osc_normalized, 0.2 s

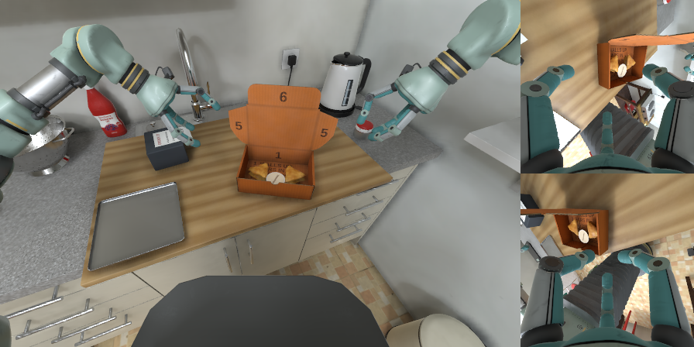R 526 -266 231, 7 50 -87, -60 -67 -44, 39, tips 0 -29 146, 23 14 146, -23 14 146. L 570 157 212, 9 -64 -76, 40 -68 62, 106, tips 0 64 147, 53 -30 147, -51 -30 147. Base. Head 0 47. Camera 107 -1 526, 68 0 -73, 0 -100 0

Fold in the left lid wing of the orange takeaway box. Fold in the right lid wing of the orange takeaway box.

[0.000, 0.000, 0.000, 0.000, 0.000, 0.000, 0.62, 0.000, 0.013, -0.004, -0.009, -0.007, -0.004, 0.012, -0.007, -0.004, 0.044, -0.019, 0.018, 0.031, -0.020, 0.010, -0.27, 0.000, -0.030, 0.000, -0.038, 0.020, 0.000, 0.040, 0.023, 0.000, 0.000, 0.000, 0.000, 0.000, 0.000]
